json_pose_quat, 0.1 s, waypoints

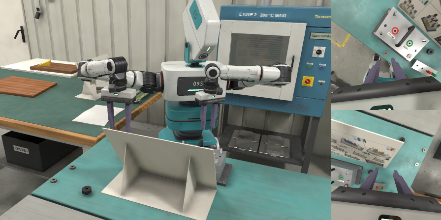R 399 -381 1123, 0 0 -100, -37 -93 0, 57. L 299 19 1067, 0 0 -100, 28 -96 0, 41. Base. Camera 1473 -347 1622, -92 13 -37, 13 99 1
{"right": {"position": [0.399, -0.381, 1.123], "rotation": [0.002, 0.982, -0.187, 0.001], "gripper": 0.057}, "left": {"position": [0.299, 0.019, 1.067], "rotation": [0.001, 0.990, 0.143, -0.001], "gripper": 0.041}, "base": [0.000, 0.000, 0.000]}

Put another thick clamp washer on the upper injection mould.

{"left": {"position": [0.299, 0.019, 1.033], "rotation": [0.000, 0.990, 0.144, 0.001]}}
